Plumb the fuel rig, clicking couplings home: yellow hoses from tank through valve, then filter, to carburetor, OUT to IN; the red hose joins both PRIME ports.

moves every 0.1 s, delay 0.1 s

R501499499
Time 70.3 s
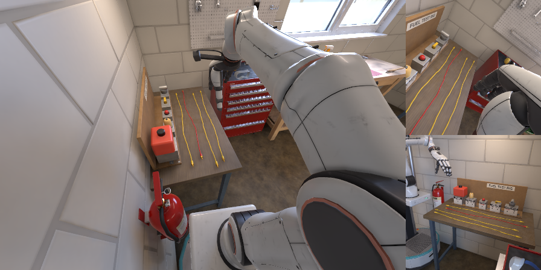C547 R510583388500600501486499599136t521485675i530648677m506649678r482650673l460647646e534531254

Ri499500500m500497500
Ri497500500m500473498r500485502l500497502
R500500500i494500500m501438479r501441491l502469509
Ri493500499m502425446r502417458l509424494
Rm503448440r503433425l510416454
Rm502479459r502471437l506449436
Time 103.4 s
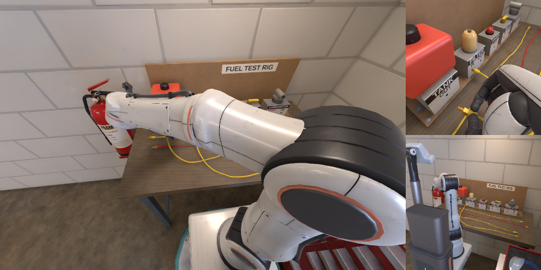C547 R451614366465586538589518542000t523553655i527578657m509564589r486561579l469559572e527531269

R503522519498515501500
R501517513
R502508506500501500500
hold
R501499499t507527484i505475483
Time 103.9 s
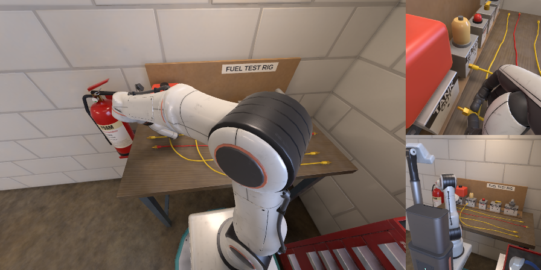C547 R453625377474587542597521515000t523553655i527578657m509564589r486561579l469559572e515533279

Rt507523487i504479486m500501498r499501499l500501499
Rt506519490i503483489m500501497r499501497l500501498
Rt505514492i502487492r500502498
R500498502496500500500t505513493i502488493m501500500r500501499l501500500
R499497505491500499500m500500502r500500501
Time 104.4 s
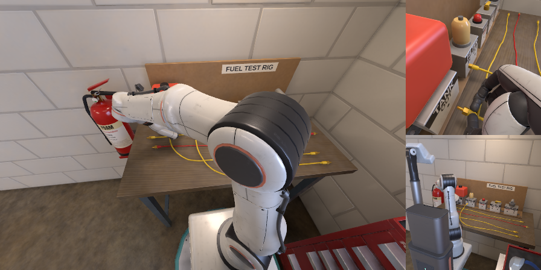C547 R453625377474587542597521515000t524553655i527578657m509565586r485562577l468560570e515533279

R498497508487500499500m500499502l501499502
R499498510485500499500t502513493
R500498509487501499500t503516491i502485491r500500501
R500499507491501499500t503519490i502483489m500500501
R500499505495500500500t503520489i501482488
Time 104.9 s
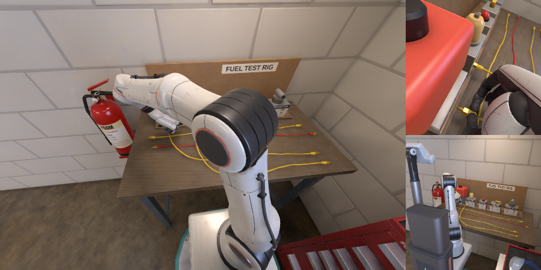C547 R452625380477595522597521510000t526552655i529578657m509564588r486562579l468559572e508537288

R500499504t503517491i500484490
R501499503t503513493i501488493m500500499
R502500502t503514493
R502501501t503513493
R501501501t502514492i501487492m500500501
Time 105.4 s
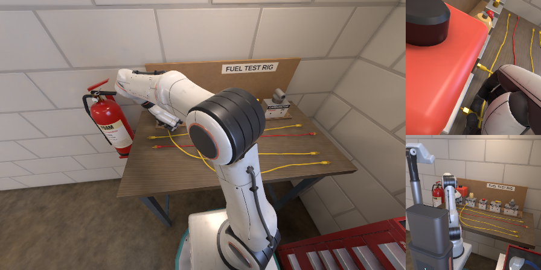C547 R452625382477596517597522509000t526552655i527578657m509564588r486562579l468559572e506538291

R500499502t503517491i502484490
R500498504t503518490
Rt503515492i503487492m500500499
R501499503t503518491i503485491
Rt504521489i504482489m499500500
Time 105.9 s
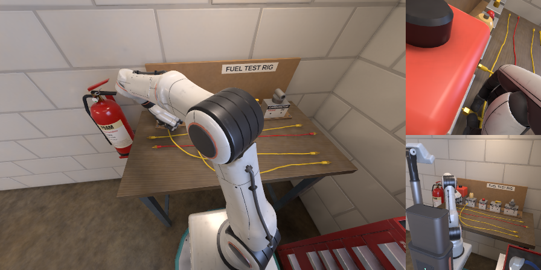C547 R452625383477596518597522509000t525552655i526578657m509564589r486562579l468559572e506539292

Rt505523487i505479487m500500501
Rt505527483i506475483
R501499504t505529482i506474482
R501499507500499500500
R500499510
R499499509499501500500
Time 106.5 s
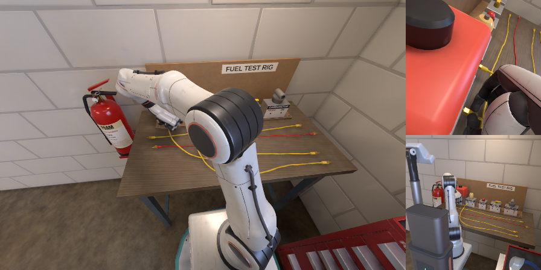C547 R452625384477596518597522509000t525552655i526578657m509564589r486562579l468559572e506539292

R499498511499502500500
R499499512t505528483
R499499512500500500500
hold
hold
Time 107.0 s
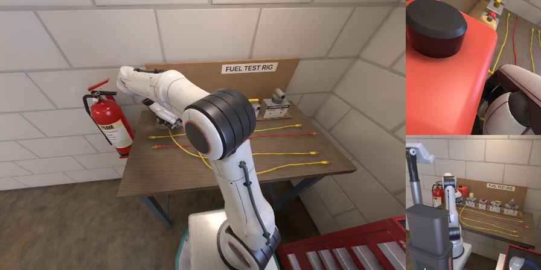C547 R452625386478596517597522506000t521553654i526579657m509564589r486562579l468559572e504541295

hold
R500499501
R501500497
hold
R500499497
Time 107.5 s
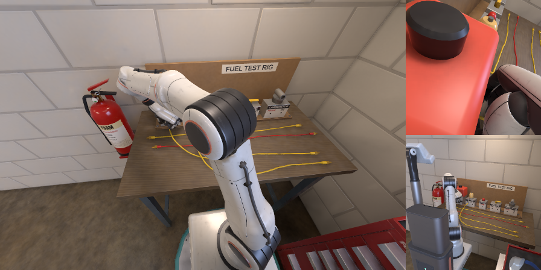C547 R452625386477596517597522507000t522553654i526579657m509564589r486562579l468559572e504540294

hold
R500499498500500500500
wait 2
Rt505521488i505479486
R500499499t501507497i501492496
Rt500499500i500501500
R500499499
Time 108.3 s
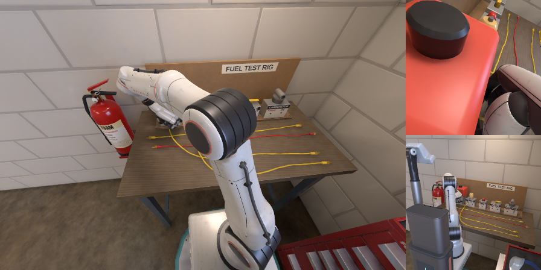C547 R452625386478596517597522507000t522553654i526579658m509564589r486562579l468559572e504540294

R500497499t500498500i500502500
R501495497t500497500i500502500
R505489492500501500500t501494500i500506499m500499502r500499502l500499502
R513483486500502499500t502490500i499511498m500499508r500500505
R528477481500508499500t502493500i499508499m500499508r500498505l501497507
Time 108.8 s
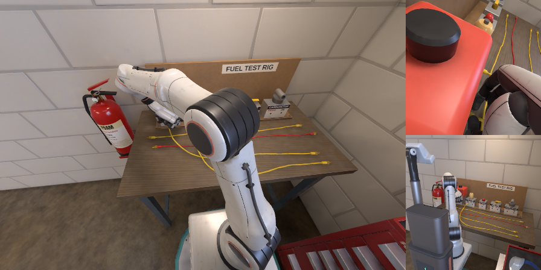C547 R453622384478596517598521506005t522548654i526585657m509563590r486561581l468559573e505540293

R542476478500514498500m500500509r500497509l501499504
R551480479500516498500m499499508r500498506l501498507
R555485480499517498500i500499500m499499507r499501504l501499506
R557490483499517497500m500500503r500500503l501499505
R557493484499517496500m500500502
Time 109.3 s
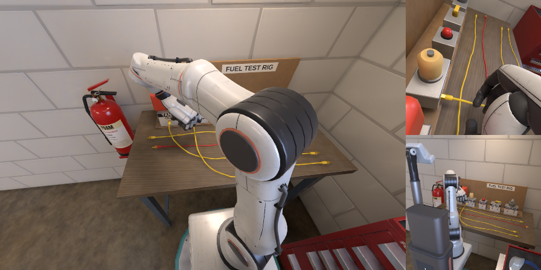C547 R477611374485596523596520481013t524542654i525591656m509562604r486559590l469555583e518533282

R557495485499517496500r500499502l501500501
R559496486499517497500r500499502
R559498487499517497500
R559499487499517496500r500499501
R558500487499517496500
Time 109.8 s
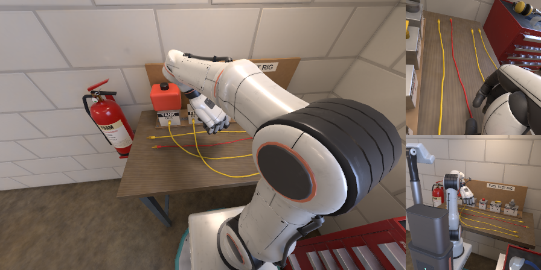C547 R506610368494597525588517455013t524542654i525591656m509561605r486558593l470555584e528531273

R559500488499518496500
R558501489499517496500
R559502489499517497500
R559502489500517497500
R559502489500517496500
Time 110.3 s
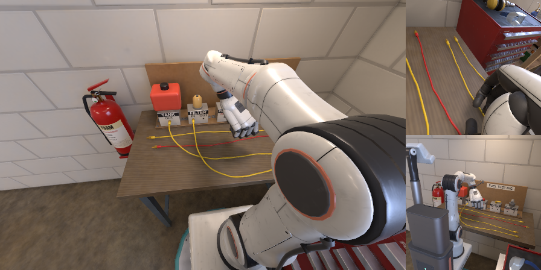C547 R541610361507597524568513428013t524542654i525591656m509561605r486557594l470555584e532531267

R558503489499517496500
R559503489499517496500
R559504490500517496500
R559504490500517496500
R558506490499517497500
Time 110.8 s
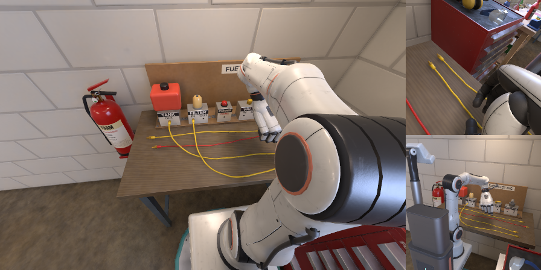C547 R573612356518596520544511411013t524542654i525591656m509561605r486557594l470555584e532531268

R559506489499517497500
R558508490500517496500
R557510490500516496500
R557514490500514497500
R554518490500512497500
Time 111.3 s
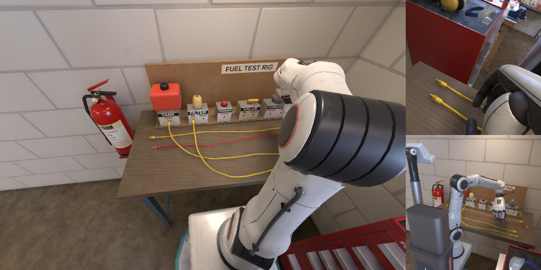C547 R604616350527596513515509402013t524542654i525591656m509561605r486557594l470555584e537532280

R537518493
R519516496500502498500
R507508498
hold
R500500499
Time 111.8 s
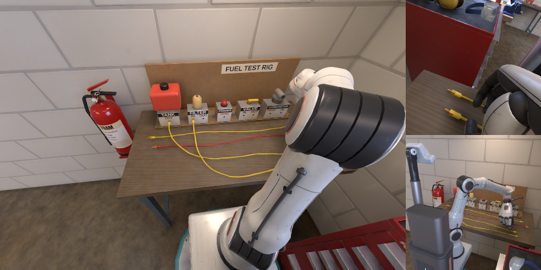C547 R618624348530595511507509401013t524542654i525591656m509561605r486557594l470555584e544534287

hold
R501501500
R507507500
R514515500500501500500
R516523500500502500500
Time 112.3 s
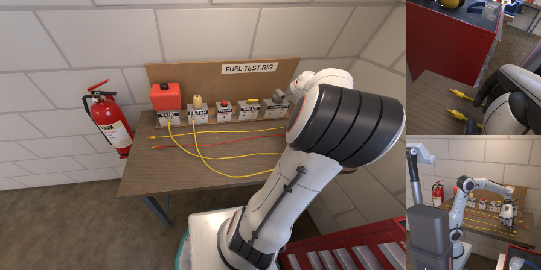C547 R620626348530595510507509401013t524542654i525591656m509561605r486557594l470555584e545534288

R515527500
R510521499
R504512499
hold
R499501499
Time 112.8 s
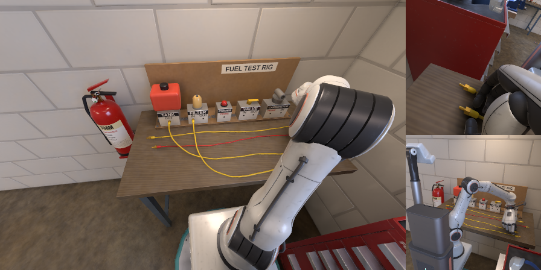C547 R626636348530595510505509400012t524542654i525591656m509561605r486557594l470555584e549537293

hold
hold
hold
R499500500t501503500i500498500
R499500500501501500500t500505500i500496500
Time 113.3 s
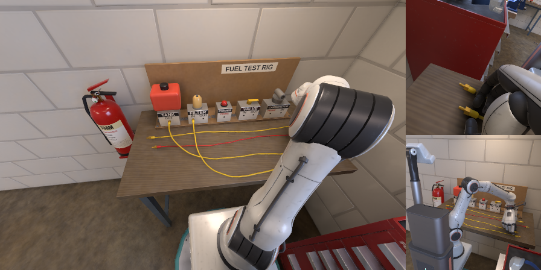C547 R626636348530595510505508400012t524542654i525590656m509561605r486557594l470555584e549537293

Rt500504500i500496500
Rt500503500i500495500
Rt500502500i500495500
Rt500502500i500495500
Rt500503500i501495500
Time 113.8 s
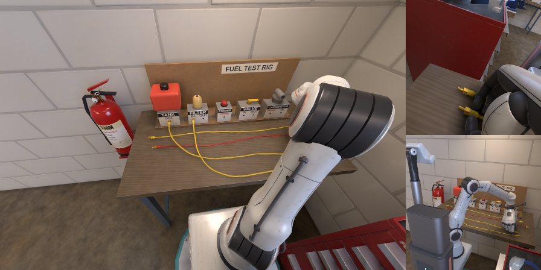C547 R626636348530595510504509400005t524547655i525586657m509561605r486557594l470555584e549537293

Rt500503500i501495500
Rt500503500i500494500
Rt500503500i500494500
Rt500504500i500494499
Rt501504498i501493497
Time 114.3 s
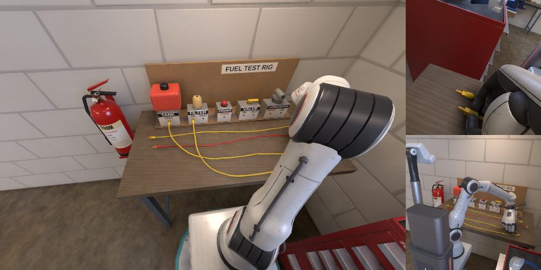C547 R626636348530595510504509400000t524551655i526581658m509561605r486557594l470555584e549537293

Rt503516492i504483490m500500497r500501496l500501497
Rt504526485i506474482m500500495r500500496l501500496
Rt504528483i504473481r500500496l501501496
Rm500500495r500500496l501501496
Ri505473481m500500496r500500496
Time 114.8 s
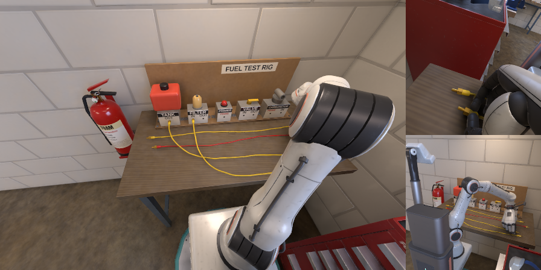C547 R626636348530595510504509401000t524553654i527578657m509561600r486557589l470556580e549537293

R499498500500499499500t505528483m500500496r500501496l500501497
R497490500501497496500m500500496r500501496l500501497
R494480501501494493500t505527484i506474482m500500496r500501496l500501497
R487473503502488492500t504523487i504477485m500500496r500501496l500501497
R480471505504482492500t504519490i504481488m500501496r499501496l500501497
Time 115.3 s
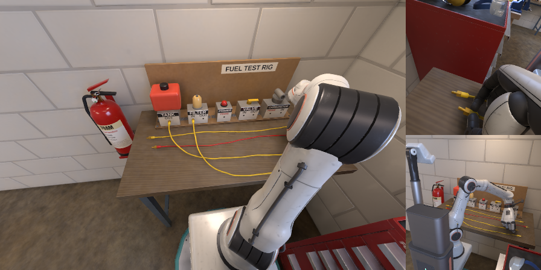C547 R624631349536592514512510401000t523553654i526578657m509562593r486558583l470558575e546535289

R473473509504478494500t504522488i504478486m500501497r499501497
R468477512503477497500t505525486i505476484m500502498r499502498l500501499
R465484514503477500500t505527484i506473482
R464489515503476501500t505528483i506472481r500502499
R464492515502476502500
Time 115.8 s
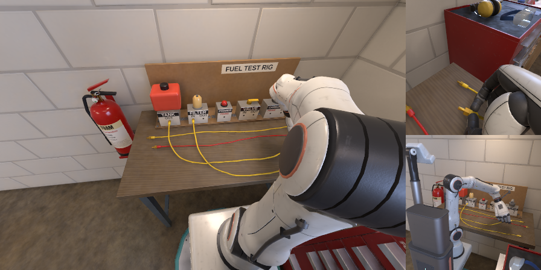C547 R608619356532588535552514416000t523553654i526578657m509564589r485560579l469560572e533531269

R463494516502476502500r500501500
R463496517502476502500
R463497517502476502500
R464499518501476503500
R464500519501475503500
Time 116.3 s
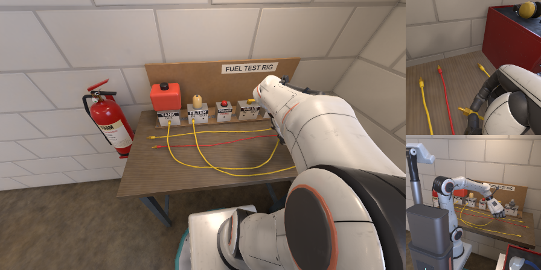C547 R589616365514588546581517444000t523553654i526578657m509564589r486561579l469560572e529531253

R465501521501475502500
R465502522502476502500
R466505523502476502500
R467507525501475502500
R471511528501475501500
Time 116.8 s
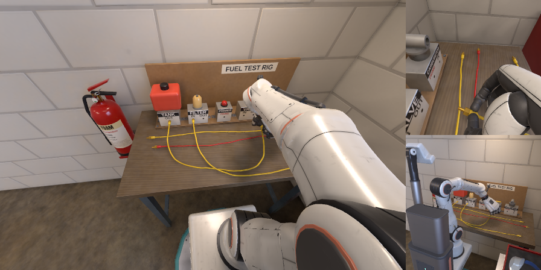C547 R566618378487587548598520490000t523553654i526578657m509564589r486561579l469560572e530533247

R475514529501478501500
R484515524501487501500
R492513518500495501500
R498507509
Rt505527484i506473481
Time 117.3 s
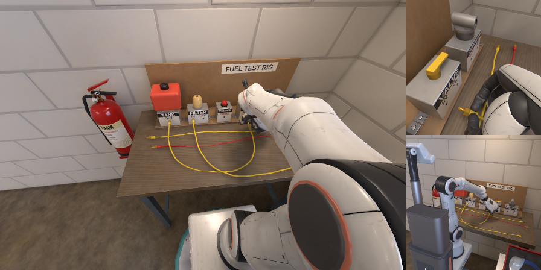C547 R555625389475587542597520516000t523553654i526578657m509564589r486561579l469560572e531531255

R501499500
Rt504524487i505476484m500501499r500501499l500500499
Rt503520490i504480487m500501497r499502497l500501498
Rt503515492i503484490m500501497
R500499502497500499500t502513493i502486491m500500499r500500499
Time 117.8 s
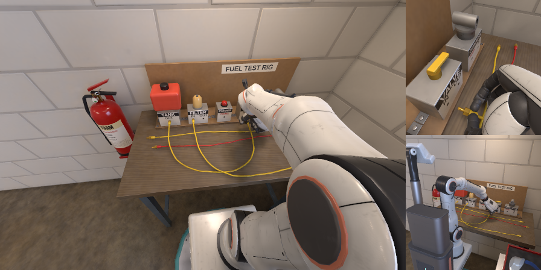C547 R555625390475587543597521516000t523553655i526578658m509565587r485562577l468561570e531531256

R499497506493501499500m500500501r500500501l501499501
R498497510490502499500t502515493i503485491m500499502
R498498512489502499500t503516492i504484490r500500501l501499502
R498498510490502499500t503519490i504481488
R499498508492502500500t504522488i504478485m500500501
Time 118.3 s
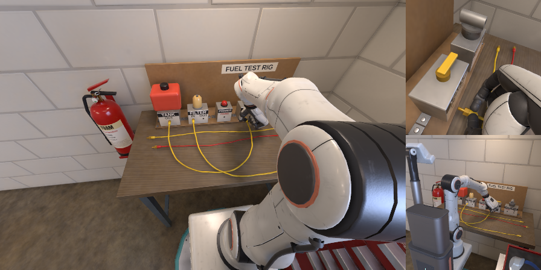C547 R555625393478593530597520510000t524553655i528578658m509564588r486562579l468560572e532531266

R499499506496501500500t504524486i503476483
R499500505t505527484i505474481
R500500503t505525486i505475483
R501501502t504521488i505479486m500501498r499501498l500501499
R501501501t503517491i504483489m500501497l500501498
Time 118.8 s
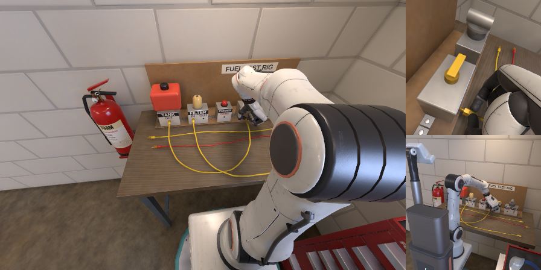C547 R554625396478594525598520507000t523553655i526578657m509564589r486562579l468560572e532531273

R501501501t503514492i503486491m500501498l500500499
R501500502t504517491i504483489m500500501r500499500
R500499504t504521489i504480487m500499502r500499501l501499501
R500498504t505524487i505478485
Rt505526485i505475483r500500501
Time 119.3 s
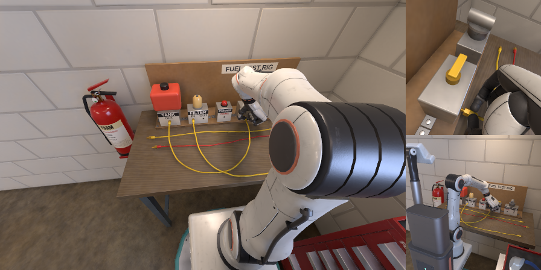C547 R554625397478594525598521507000t523552655i526578657m509564588r485561578l468560571e532531274

R500499503t506529482i506473480m500500501l501500501
Ri506472480
hold
hold
R500498503499500500500
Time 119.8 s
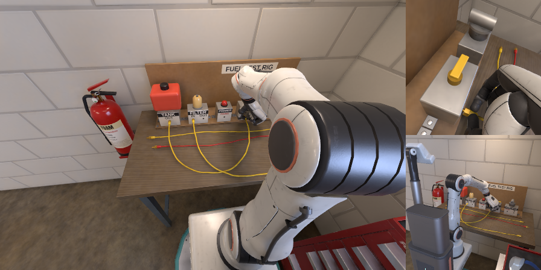C547 R554625397478594525598521508000t523553655i526578657m509564589r486561579l468560572e532531275

R500497506497500500500
R500497508497501500500
R500498510499502500500
R499498511500502500500
R498498512500502500500
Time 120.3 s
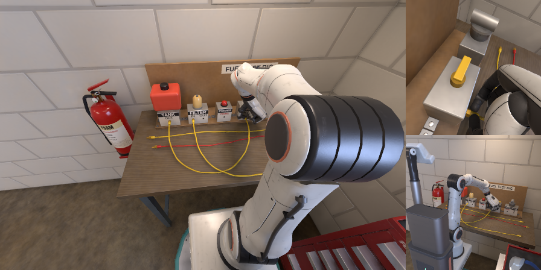C547 R554625399479595522598521504000t520553654i526578658m509564589r486561579l468560572e532532279

R498498512
hold
hold
R500499502
R501500497
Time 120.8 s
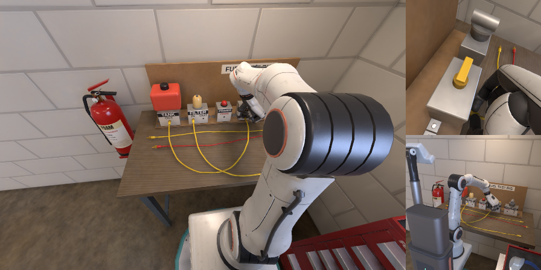C547 R554625400479595522598521503000t520553654i526579658m509564589r486561579l468560572e532532281

R501500497
hold
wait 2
Rt506522488i505478485
R500500500t502508497i501492496
Rt500499500i500501500
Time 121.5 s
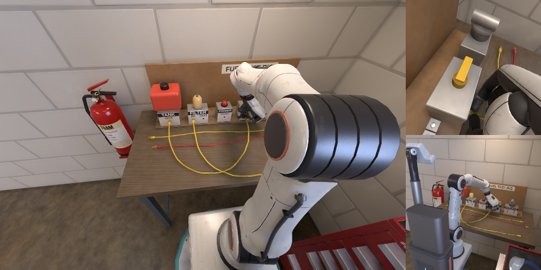C547 R554625399479595522598521504000t521553654i526578658m509564589r486561579l468560572e532532279

R500499500
R500497499t500498500i500502500
R501495498t500497500i500502500
R502488491500503499500t501494500i500507499m500499502r500499502l500499502
R506481483500507499500t502490500i499511499m500499508l502496504
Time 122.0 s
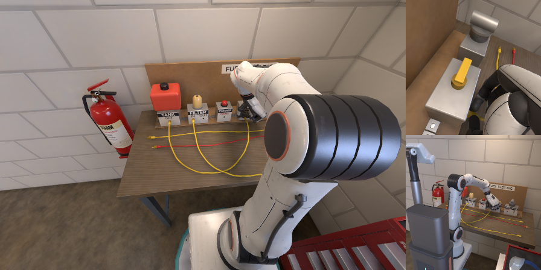C547 R554623399479595522598521503001t520550654i526581658m509564589r486561579l468560572e532532279

R517475473500515498500t503493500m500499508r500497508l501499506
R530473466500523498500t502497500i499504499m500500509r500498505l501500505
R540479464500526497500t502500500m500499508r500496506l501499504
R546488465499526497500m500499507r500497505l500500502
R550497467498527497500m500500503l500500502
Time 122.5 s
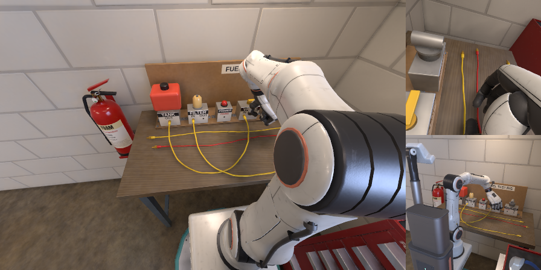C547 R569612384492595528593517469013t524542654i525591656m509562602r486556588l469557579e532531270

R551501469498527497500m500500502r500500503l500500502
R551505470499527496500r500501502l501500502
R552507469499527496500r500501502l501500502
R550509469498527496500r500501502l501500502
R550509467498527496500
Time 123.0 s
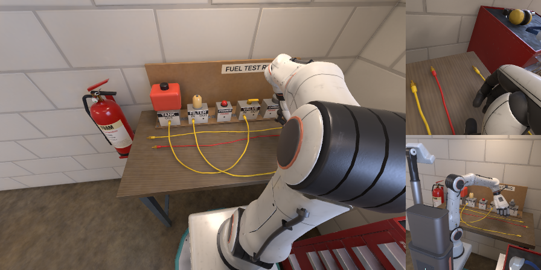C547 R598614367510596528568514428013t524542654i525591656m509562605r486556593l469557583e534531273

R547511464499527496500r500501501l500499501
R544512461499527496500l500499501
R538514457499527496500
R531515455498524497500
R519513463498515498500
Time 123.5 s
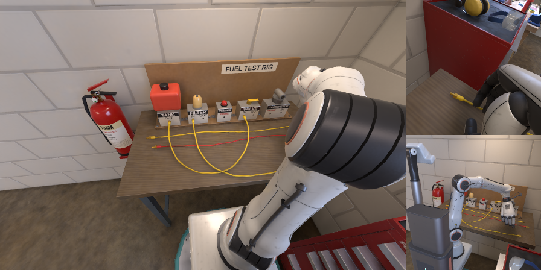C547 R622620346526595518525511404013t524542654i525591656m509562605r486557594l469556584e540532279

R509509475
R502503487
hold
R500500500
hold
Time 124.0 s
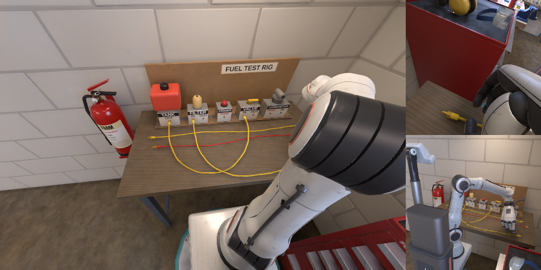C547 R626623337529595514517510402013t524542654i525591656m509562605r486557594l469556584e541532278

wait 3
R499500500
hold
hold
R499499499
hold
R503502500
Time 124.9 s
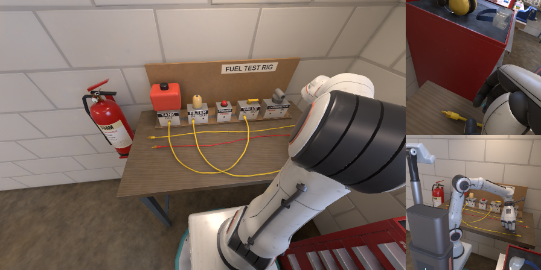C547 R626624337529595514517509402013t524542654i525591656m509562605r486557594l469556584e541532279

R508507501500498500500
R512512502500497499500
R514515503501496499500
R514518502501496500500
R512520501500497500500
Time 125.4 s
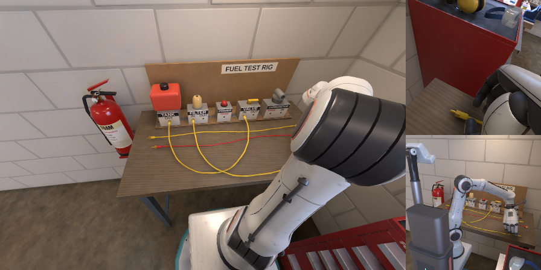C547 R631629338528595516522510403013t524542654i525591656m509562605r486557594l469556584e543533281

R508518501500498499500
R503512501
R501504500
R500500500
hold
hold
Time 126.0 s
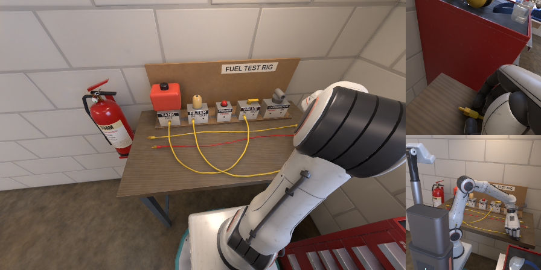C547 R635636339529594516524509403013t524542654i525591656m509562605r486557594l469556584e546534284

Rt500505500i500495500
R499499500500500501500
hold
Rt500502500i501495500
hold
Rt500502500i501495500
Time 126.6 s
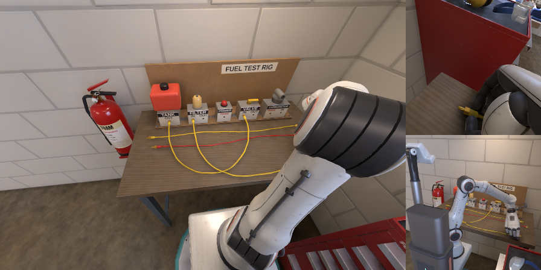C547 R634636339528595516524509403004t525548654i526585657m509562605r486557594l469556584e546534284

Rt500503500i500495500
Rt500503500i500495500
Rt500504500i500495500
Rt500499500i500499500
Rt501510495i502490494m500500498r500500497l501500498
